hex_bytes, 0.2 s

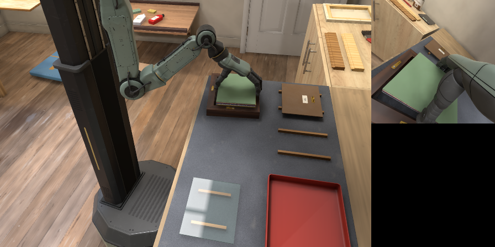R 179 767 1053, 1 100 -4, 99 -1 -14, 115, tips 21 -26 141, 27 137 142, 5 136 143, -16 136 140. Base. Camera 831, -3 67 74, 100 4 0

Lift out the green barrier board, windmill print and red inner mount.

800800800800800800000800800800800800800800800800800800800800800800
